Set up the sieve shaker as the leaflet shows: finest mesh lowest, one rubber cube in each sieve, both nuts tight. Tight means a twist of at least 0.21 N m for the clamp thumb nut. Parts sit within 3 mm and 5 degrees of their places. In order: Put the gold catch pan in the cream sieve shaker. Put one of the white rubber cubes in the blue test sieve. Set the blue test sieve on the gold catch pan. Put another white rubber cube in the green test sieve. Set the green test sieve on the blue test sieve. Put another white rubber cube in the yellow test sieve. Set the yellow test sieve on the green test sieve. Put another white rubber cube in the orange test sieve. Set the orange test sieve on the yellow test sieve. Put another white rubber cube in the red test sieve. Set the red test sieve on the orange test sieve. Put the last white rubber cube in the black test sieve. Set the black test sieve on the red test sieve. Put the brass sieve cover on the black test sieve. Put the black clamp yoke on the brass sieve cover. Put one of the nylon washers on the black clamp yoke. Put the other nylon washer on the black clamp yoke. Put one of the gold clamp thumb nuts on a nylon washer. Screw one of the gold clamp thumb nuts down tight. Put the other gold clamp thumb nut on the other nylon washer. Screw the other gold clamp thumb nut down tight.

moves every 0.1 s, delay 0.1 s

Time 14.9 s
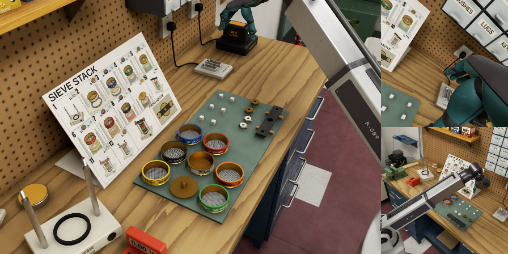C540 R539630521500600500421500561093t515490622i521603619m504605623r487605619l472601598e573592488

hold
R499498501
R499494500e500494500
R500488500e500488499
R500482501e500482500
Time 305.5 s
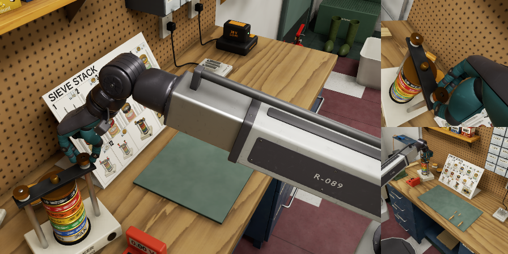C540 R445639391501600498409502540024t515528621i524567623m506566622r492530575l483531566e493595376

R499499502502562500500m500494498r500499496
R499499502502562500500r500499496l501499496
R499499502502562500500r500499496l500499496
R500499502502562499500
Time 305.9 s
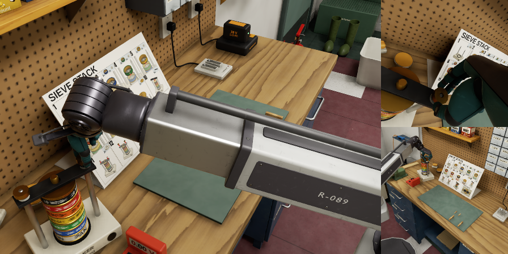C540 R444639391500600498474501597024t514528622i523566623m507566622r492529570l484530561e479594361

R500499503501562499500t503513496r500499496l500500497
R500499503501558499500t502510497i500497499m499497499l500500499
R500499503501536498500t501504499i500499500m500499500r500501500l500500501
R500499503500511498500t500501500i500501500m500501500r500501502
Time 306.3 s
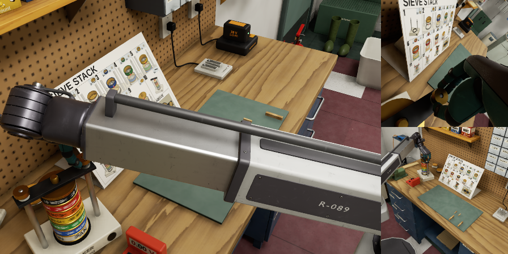C540 R445639391499600500544501590024t514527622i523566622m506565622r492528567l483530558e462594360

R500499503500497499500t501500500
R500499502500490500500t501500500i500502500m500502500r500500501
R500500501499471500500i500502500
R500500501499451500500t501500499i500503500m500503500
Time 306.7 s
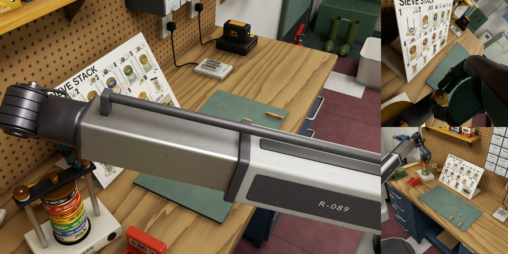C540 R444639391500600499529501596028t514524622i523568623m506567622r492529570l483530560e464594360

R500500501500441500500i500501500
R500500501500439501500t500499499
R500500501500438501500
R501500501499438501500m500501500r500500502l500500502
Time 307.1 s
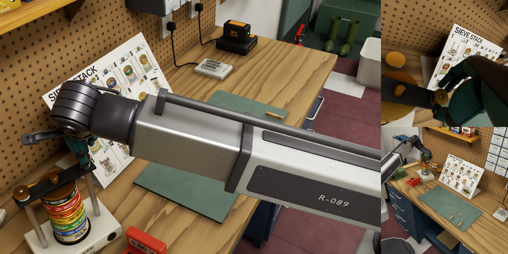C540 R444639391502600499446501584031t514523621i523569623m506569622r492529570l483530560e485594365

R501499501499438501500i500501500r500501503l500501505
R501499501499438502500l500501505
R500500501498438502500i500502500m500501500r499501503l500500505
R500500502498438501500t501501501r499501503l500500504
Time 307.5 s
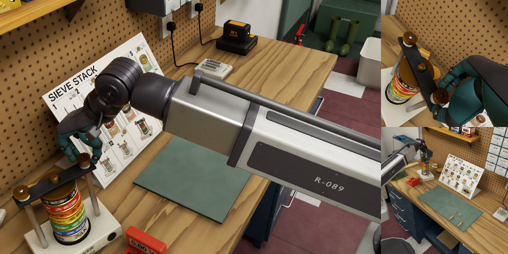C540 R444639390502600500401502510032t514523621i523570623m506570622r492530573l483531565e494595382

R500499502498438501500r499501503l500500504
R500499502498442501500m500499500r500501503l499502505
R500499502498464501500t500504500i500497500m500496500
R500499502498488500500t500506500
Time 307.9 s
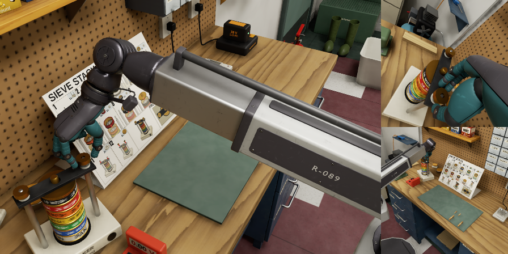C540 R444639391500600501420501440030t515525622i523570623m506570622r491531578l482532570e486594399

R501500501499500500500m500496501
R501500501499501500500t500500499i500497501m500497501
Rt500499499i500499500m500501500
R500500501t501506499m500498499l501500500
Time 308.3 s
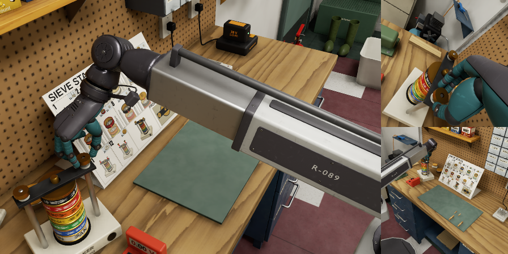C540 R444639391500600500420500440027t515526622i524568624m506568624r492532578l482532570e486594399

R500500501500504500500t501511498i500498499m500496498r500499496l501500497
R499501501500522500500t501512497i500497498m500494498l502499496
R499501500500541500500r500499496
R499500500501552500500t502513497i499495499m499493498r500499496l502500496
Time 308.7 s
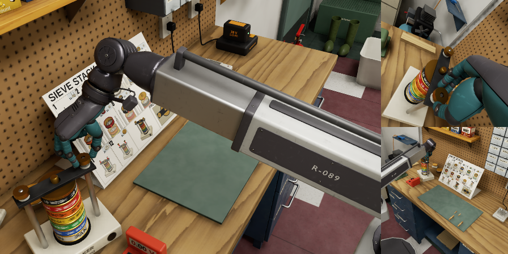C540 R444639391501600499406500466024t514528622i524567622m507567623r492531575l483531567e490595393

R499500500501554500500t502514496r500499496l501499496
R499500501501555500500r500499496l501499496
R499500501501555501500m500493498r500499496l501499496
R499500502501554501500i499495499r500499496l501500496
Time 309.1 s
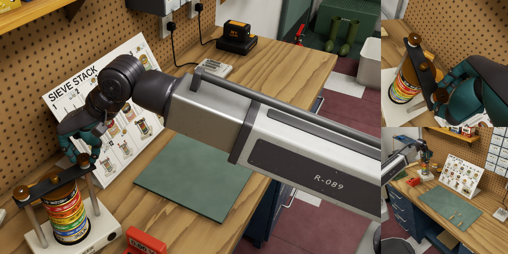C540 R444639391501600499409501542023t514528622i523567623m506566623r492529571l483530562e493595375

R499500502501554500500t503514496r500499496
R498500502501554499500r500499496l500500498
R499500502502555499500r500500496l500501498
R499500502502555499500
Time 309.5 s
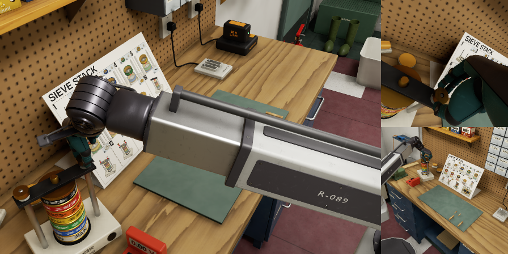C540 R444640391500600499465501594023t515528622i523567623m506566623r492528566l483530558e481595362

R499500503501554499500
R499500503501555499500t502515496r500500497
R500500503501551499500t501512497i500497500m500496499r500500498
R500500503501531499500t500504499i500499500m500499500r500500499
